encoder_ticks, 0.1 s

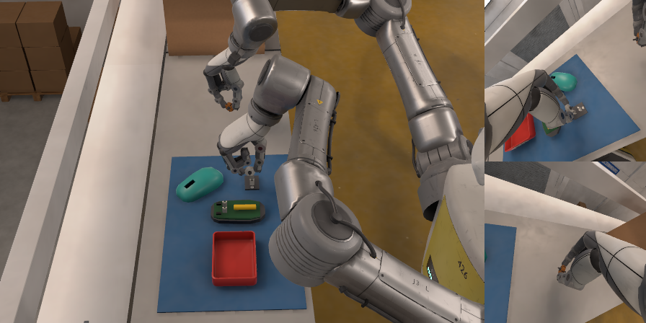R joints -36 120 55 92 -81 88 -126, 495 -465 67, -18 14 -97, 77 -60 -23, 7, tips 16 35 134, 17 68 135, 7 48 70, -11 45 62. L joints 121 11 -70 89 93 -93 102, 470 -264 53, -22 2 -97, -97 4 22, 7, tips 16 -34 134, 17 -67 135, 7 -47 74, -11 -44 65. Torso joints 590. Camera 549 620 891, -5 -73 -68, -100 8 -1
1633,3412,2669,3100,1123,3053,612,7,16,35,134,17,68,135,7,48,70,-11,45,62,3423,2171,1255,3062,3110,985,3206,7,16,-34,134,17,-67,135,7,-47,74,-11,-44,65,590

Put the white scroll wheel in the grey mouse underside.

1633,3414,2669,3098,1124,3053,612,0,16,41,132,17,62,133,7,48,70,-11,45,62,3408,2217,1254,3080,3112,983,3175,0,17,-41,132,17,-62,133,7,-47,72,-11,-44,64,590
